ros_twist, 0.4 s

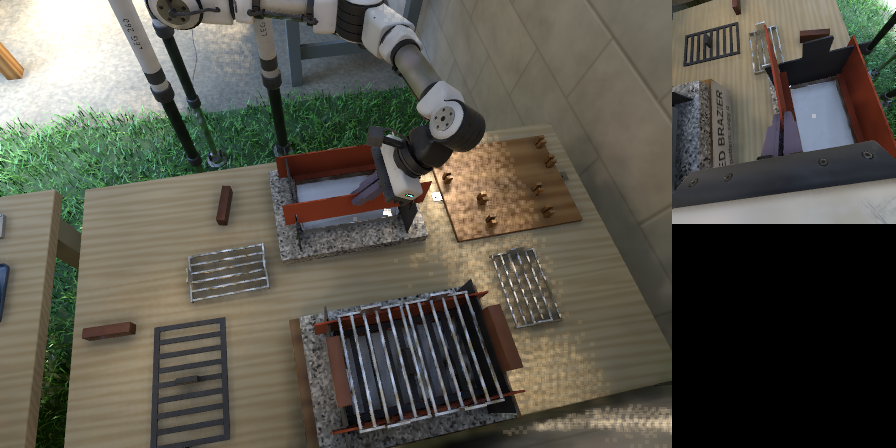R 688 279 172, 0 -62 -79, -100 -1 0, 3. Base. Camera 1037 148 824, -42 11 -90, 19 98 3

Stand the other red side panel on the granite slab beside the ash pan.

twist: {linear: {x: 0.000, y: 0.000, z: -0.025}, angular: {x: 0.00, y: 0.00, z: 0.00}}
gripper: {position: 0.000}
cmd_vel: {linear: {x: 0.000, y: 0.000}, angular: {z: 0.000}}
